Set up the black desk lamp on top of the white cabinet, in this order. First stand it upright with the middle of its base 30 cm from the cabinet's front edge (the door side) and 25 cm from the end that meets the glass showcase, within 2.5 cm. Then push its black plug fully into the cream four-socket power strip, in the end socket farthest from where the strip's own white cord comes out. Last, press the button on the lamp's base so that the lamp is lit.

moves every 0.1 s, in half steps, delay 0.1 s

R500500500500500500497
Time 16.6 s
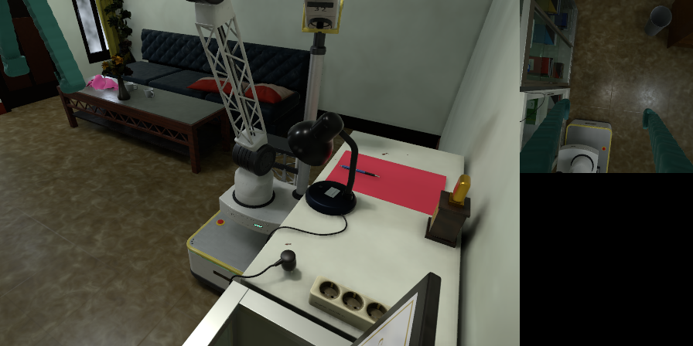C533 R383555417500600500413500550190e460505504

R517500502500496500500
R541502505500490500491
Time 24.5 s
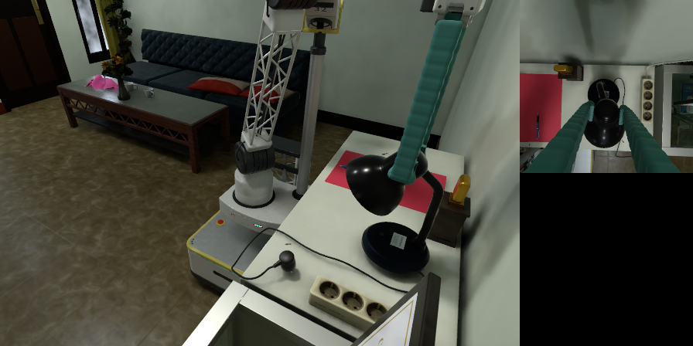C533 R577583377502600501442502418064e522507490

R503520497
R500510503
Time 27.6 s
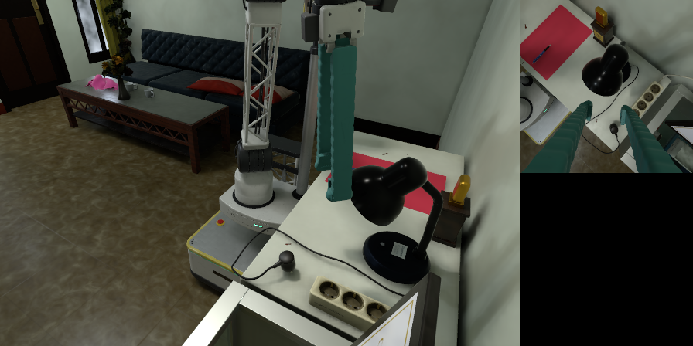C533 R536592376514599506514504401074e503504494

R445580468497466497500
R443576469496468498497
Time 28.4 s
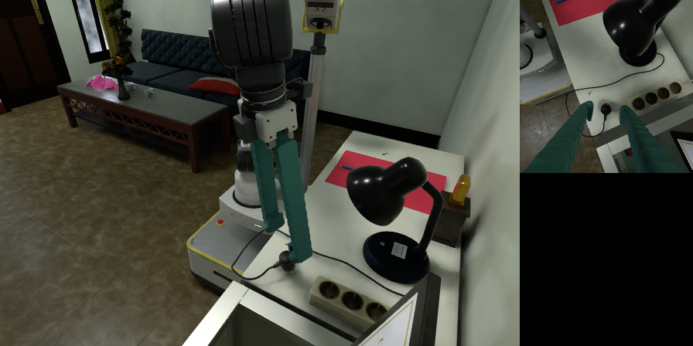C533 R517619365517598511552500415071e497508481

hold
hold
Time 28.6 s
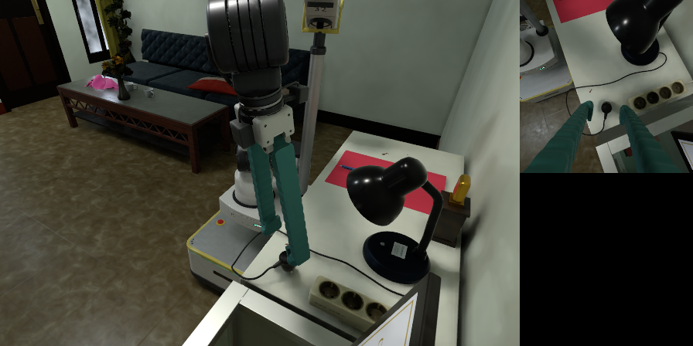C533 R516620364517598511553501415071e497508481

R504520502502500499493
R505542503503500497485
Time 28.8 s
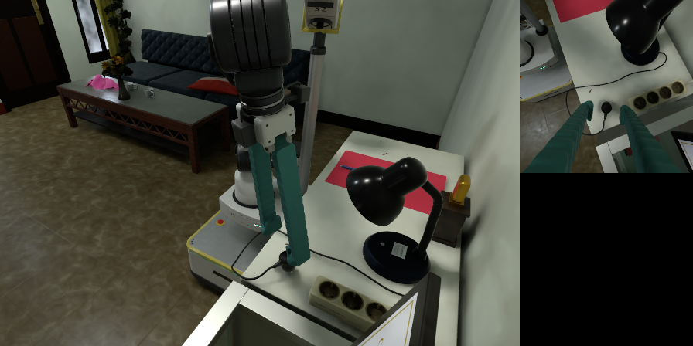C533 R516620364516598511553501415071e498508481

R508554504502500496500
R508552506502500496481
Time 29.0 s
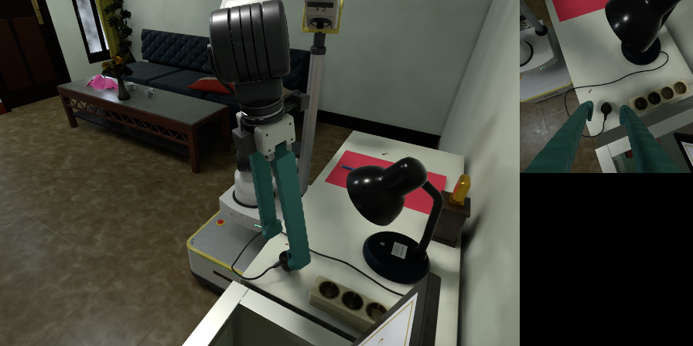C533 R517626365518598513553501415069e497509479

R507546505
R507534505
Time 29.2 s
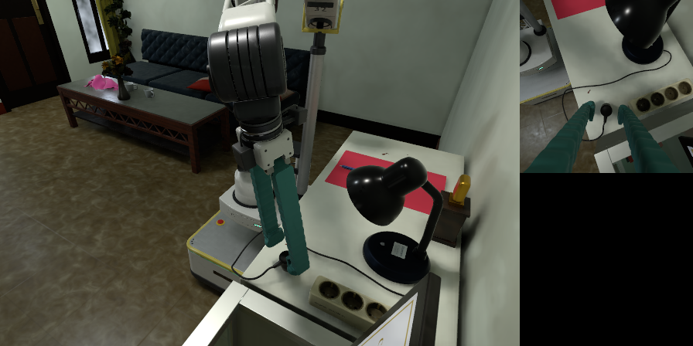C533 R518632365519597513553501415054e497509478

R504514502
hold
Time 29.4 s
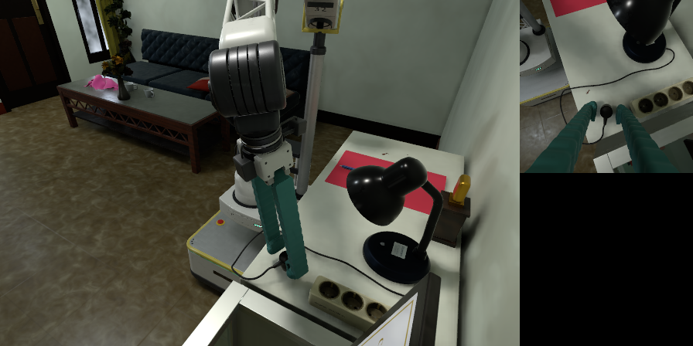C533 R519635366519597513553501415052e497509478

R500500500
R500500500500500500466
hold
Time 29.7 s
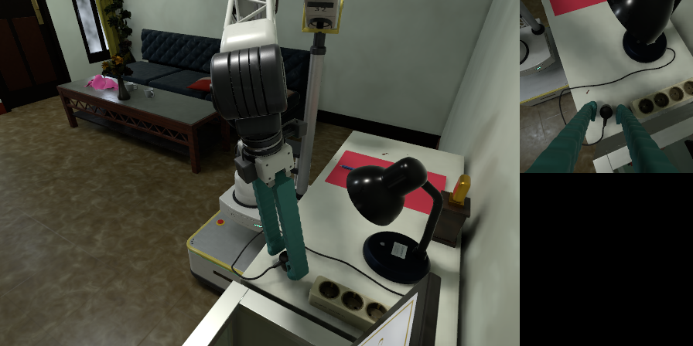C533 R519635366519597513553501415052e497509478

hold
hold
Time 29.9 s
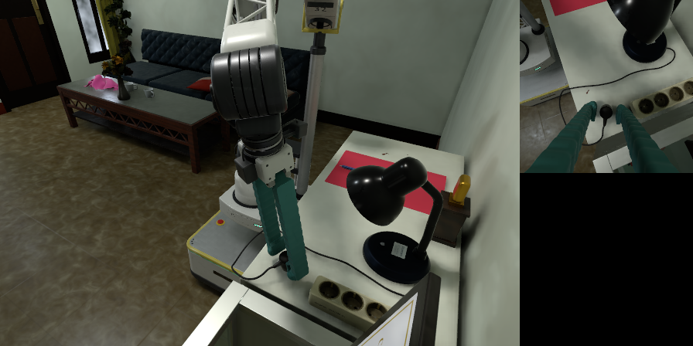C533 R519635366519597513553501415051e497510478

hold
hold
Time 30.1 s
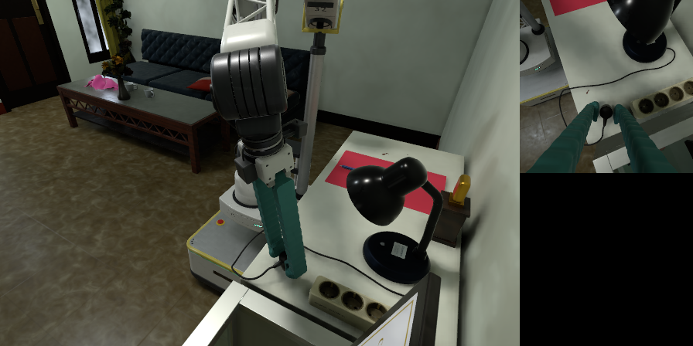C533 R519635366519597513553501415036e497509478

hold
hold
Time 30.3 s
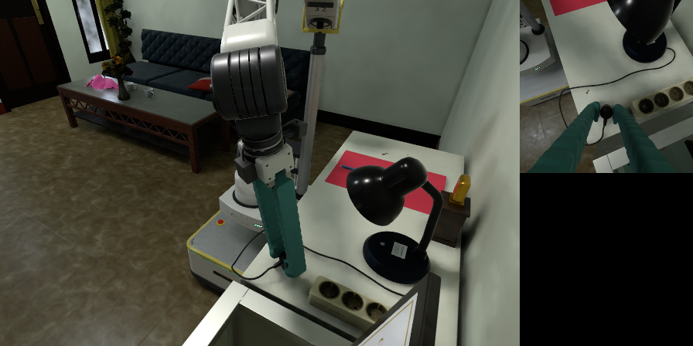C533 R519635366519597513553501415034e497509478

hold
hold
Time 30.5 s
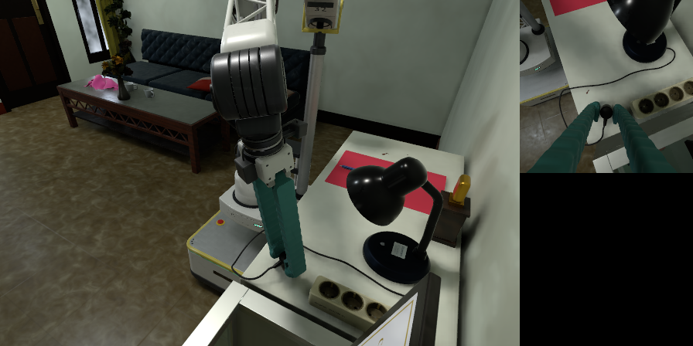C533 R519635366519597513553501415034e497509478

R500474500
R503450497498498501500
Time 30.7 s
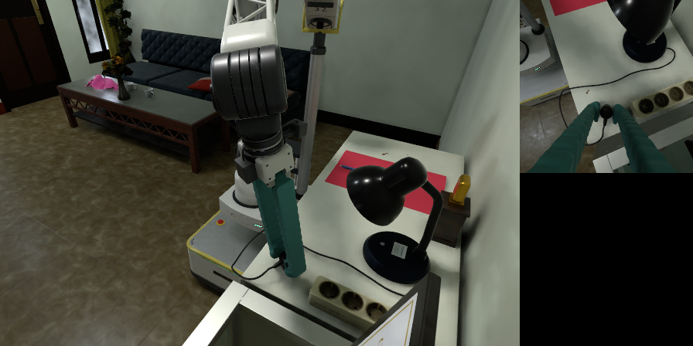C533 R519635366519597513553501415034e497509478

R512442490495488504500
R522448479492478506500
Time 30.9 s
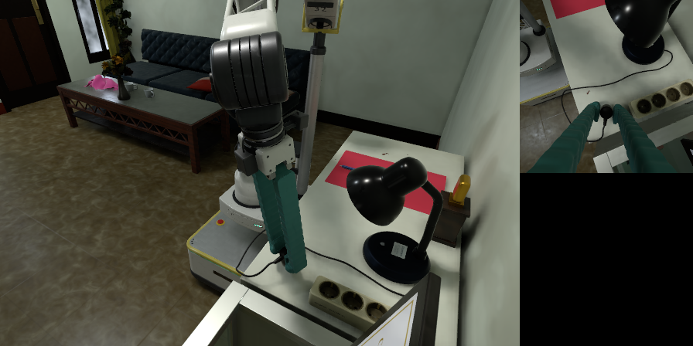C533 R519628365518598512555500416034e498509480

R528466474492474509500
R533482471489470509500
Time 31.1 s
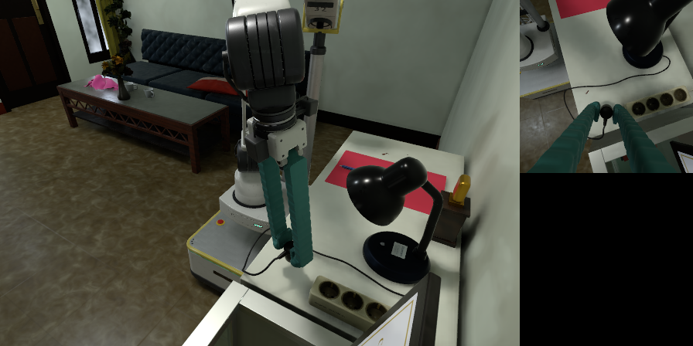C533 R522623363514598511562500422034e501509479

R533492468489470509500
R533490468488470507500
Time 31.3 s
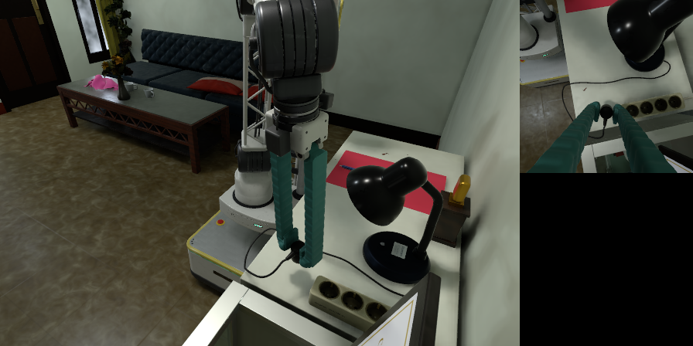C533 R526622359509599509571500430034e504510478

R531492469488470507500
R528490472488472507500
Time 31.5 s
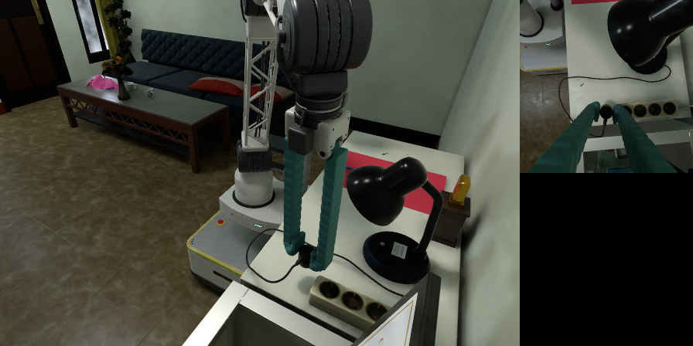C533 R529621356505600506579500438034e507510477

R522492479489480506500
R515494487493486504500
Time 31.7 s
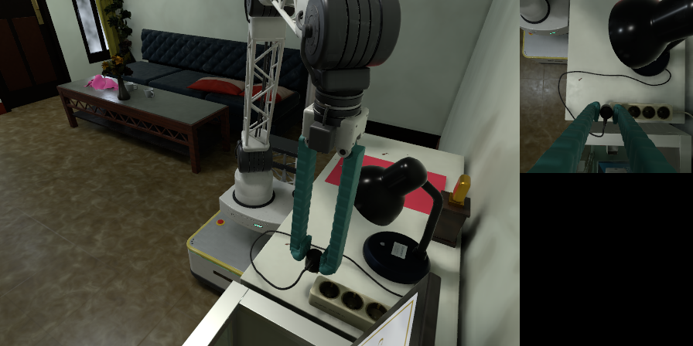C533 R532620353501600502584500446034e509510478

hold
R502500499
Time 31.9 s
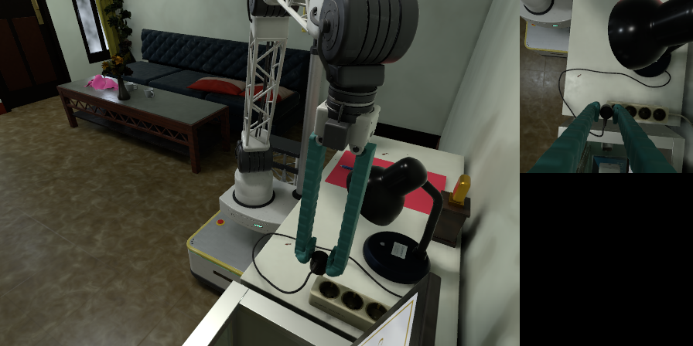C533 R534620352500600500587500450034e510510478

R500500500
hold
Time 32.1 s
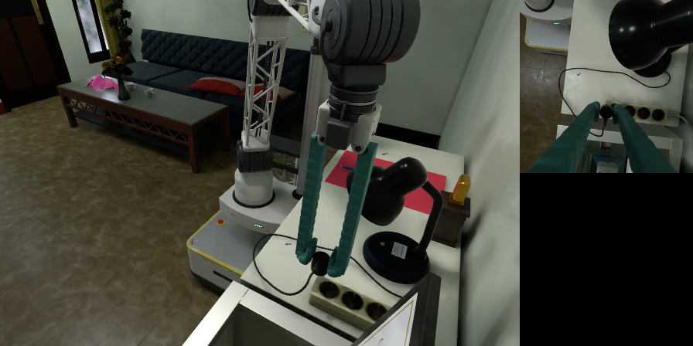C533 R534620352500600500587500450034e510510478

R503500497
R515506487500498500500
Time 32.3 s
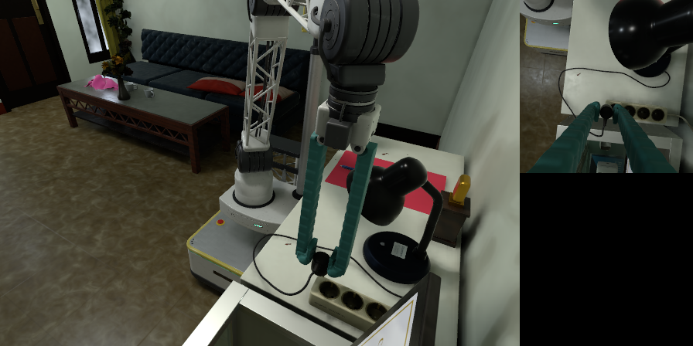C533 R534620351500600500587500450034e510510478

R527514476
R527526476
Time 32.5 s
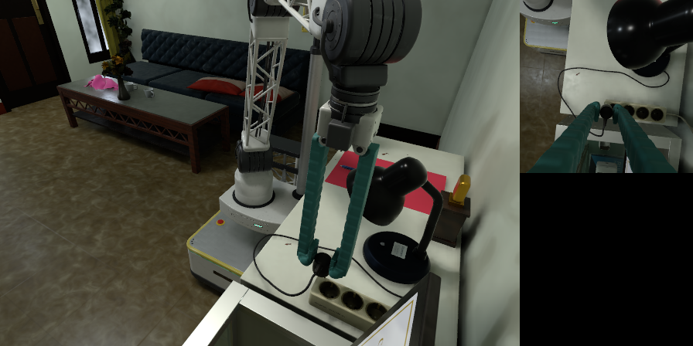C533 R536621350500600500587500451034e511512475

R519534485
R508534494
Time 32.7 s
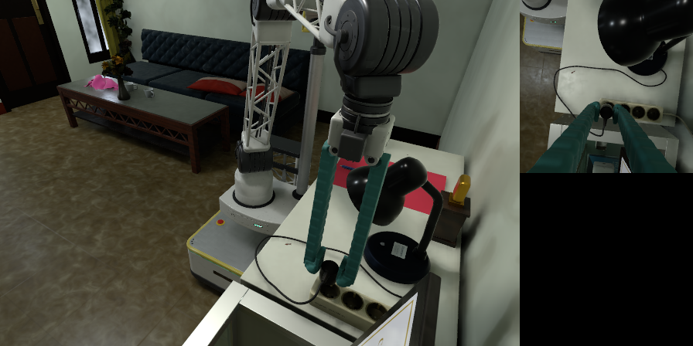C533 R538623348500600500587501451034e512512473

R502532499
R500528500
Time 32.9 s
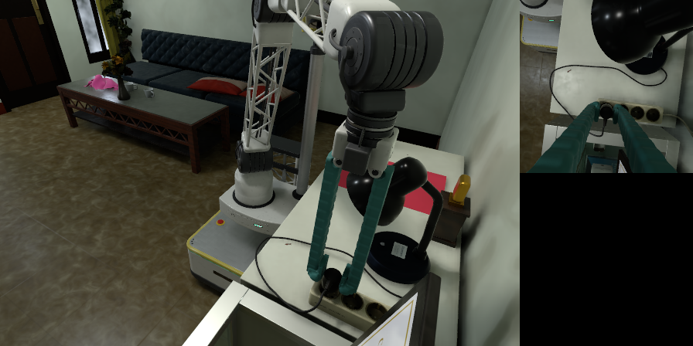C533 R539628347500600500587500451034e513513472

R500524500
R500512500
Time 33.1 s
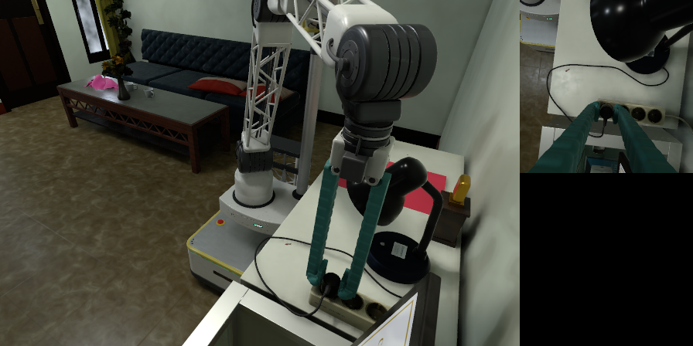C533 R539631347500600500587500451034e513513472

hold
hold
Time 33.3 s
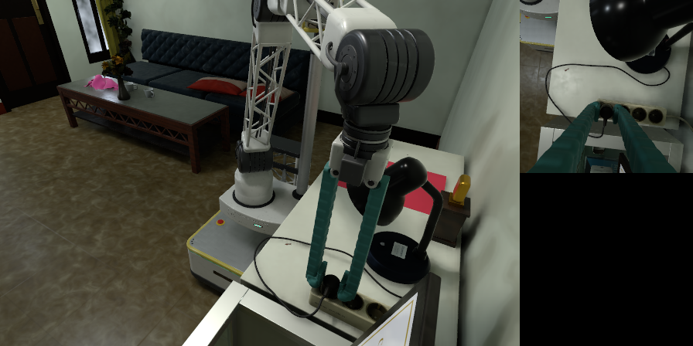C533 R539631347500600499587500451034e512513472

R500504500501500502511
R500502500501500502514
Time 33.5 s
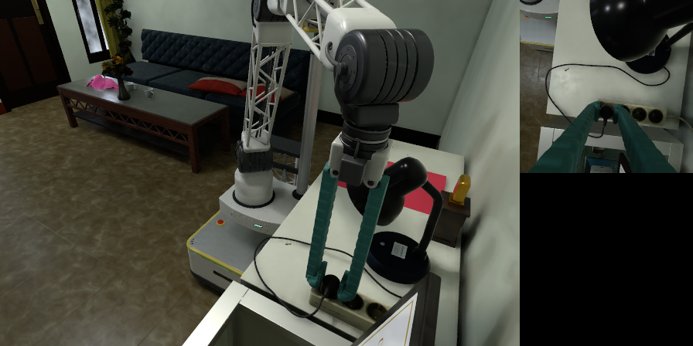C533 R539631347500600500587500451034e512513472

hold
hold
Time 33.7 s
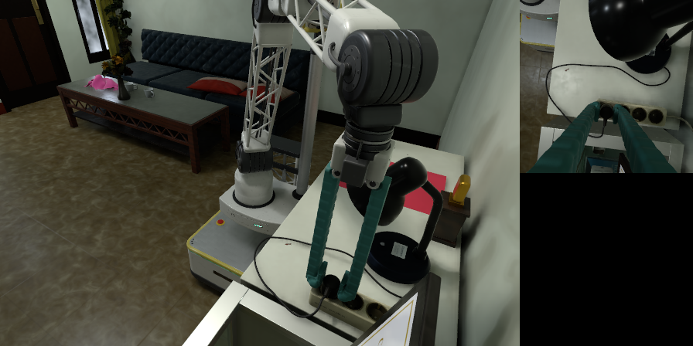C533 R539631347499600500587501451034e513513472

hold
R498498501
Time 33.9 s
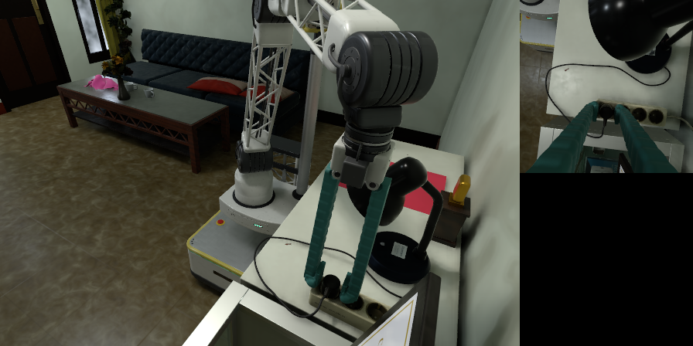C533 R539631347499600500587501451048e513513472

hold
R498496501
R500484500
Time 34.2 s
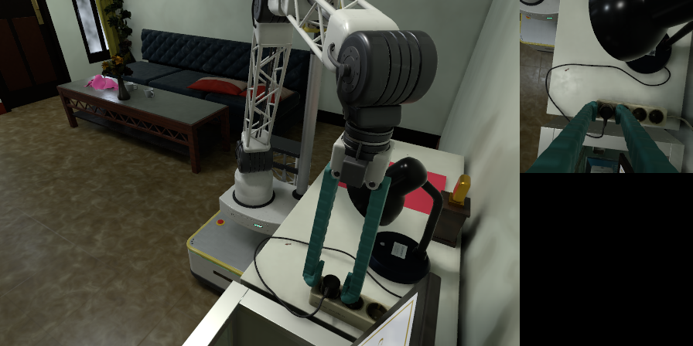C533 R539631347499600500587500451048e513513472

R500470500
R500468500
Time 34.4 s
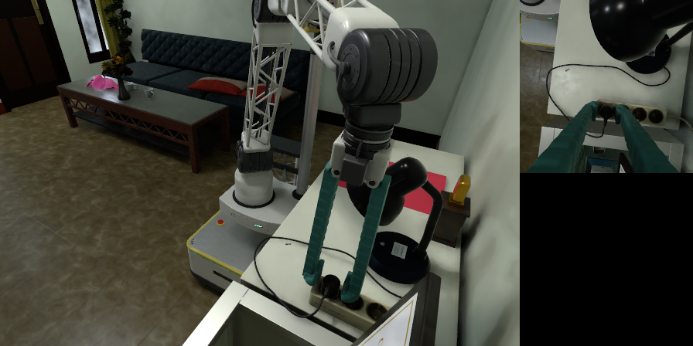C533 R539629347499600500587500451048e513513472

R500474500
hold
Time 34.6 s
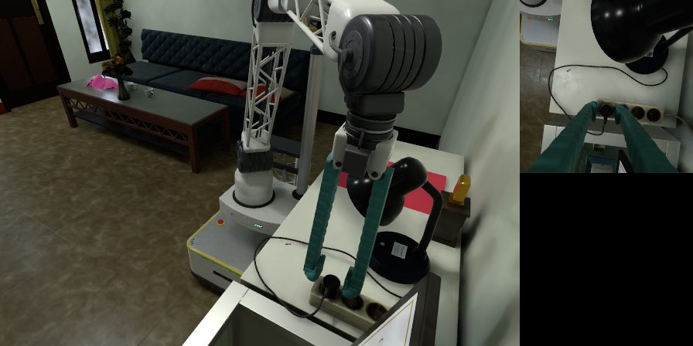C533 R539626347499600500587500451048e513513472

R500496500
hold
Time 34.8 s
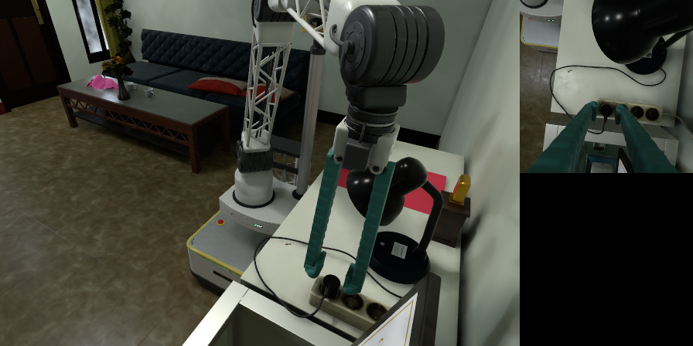C533 R539625347499600500587500451048e513513472

R500498500499500498460
R500500500499500498460
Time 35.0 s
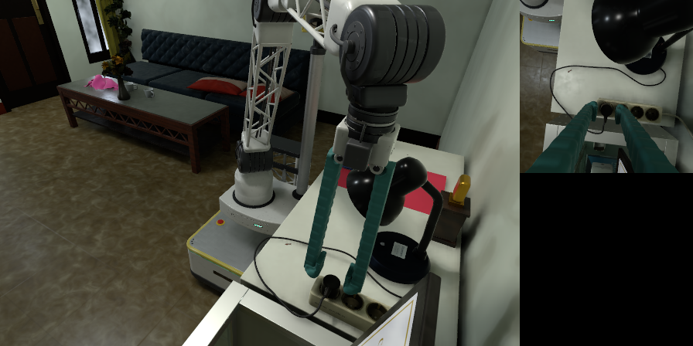C533 R539625347500600500587500451048e513513472

R498500501500500500460
hold
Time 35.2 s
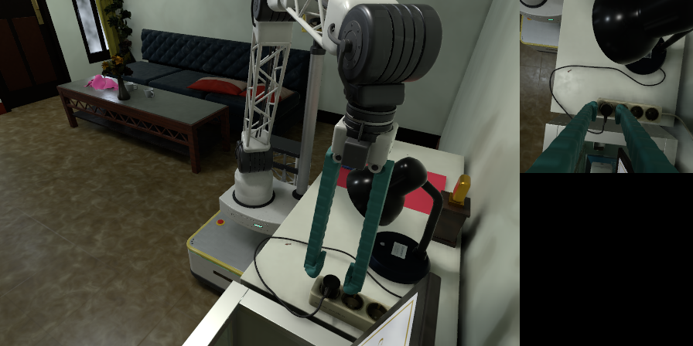C533 R539625347500600499587500451048e512513473

hold
R500498500500500500460
